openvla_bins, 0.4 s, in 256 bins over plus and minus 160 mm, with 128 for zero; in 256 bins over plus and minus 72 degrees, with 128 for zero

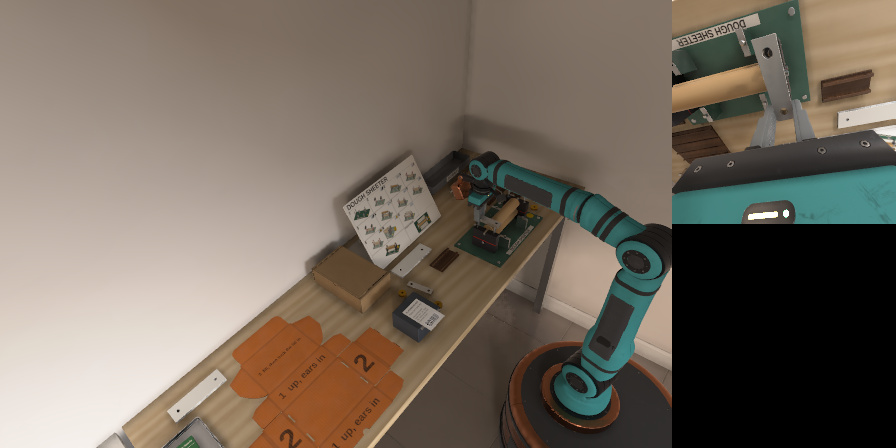R 540 -31 1660, 12 75 64, -69 53 -49, 23. Base. Camera 1269, -13 -75 -64

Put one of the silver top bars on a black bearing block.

128 134 134 128 128 129 40 128 128 128
